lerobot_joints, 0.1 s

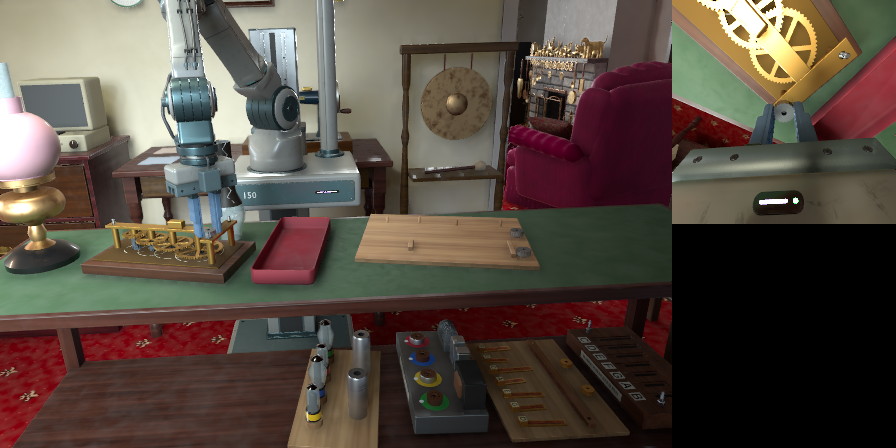R joints 37 39 35 102 -28 49 -23, 564 -95 96, 0 0 -100, -58 82 0, 23. Torso joints 496. Base. Camera 1424 98 398, -94 4 -33, 5 100 -3
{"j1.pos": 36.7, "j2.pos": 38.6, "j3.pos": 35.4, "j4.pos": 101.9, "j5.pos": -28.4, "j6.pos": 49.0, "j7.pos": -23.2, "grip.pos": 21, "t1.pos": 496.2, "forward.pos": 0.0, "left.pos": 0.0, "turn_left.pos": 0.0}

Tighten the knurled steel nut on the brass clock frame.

{"j1.pos": 32.0, "j2.pos": 36.9, "j3.pos": 28.9, "j4.pos": 101.8, "j5.pos": -23.5, "j6.pos": 47.6, "j7.pos": 1.1, "grip.pos": 0, "t1.pos": 495.2, "forward.pos": 0.0, "left.pos": 0.0, "turn_left.pos": 0.0}
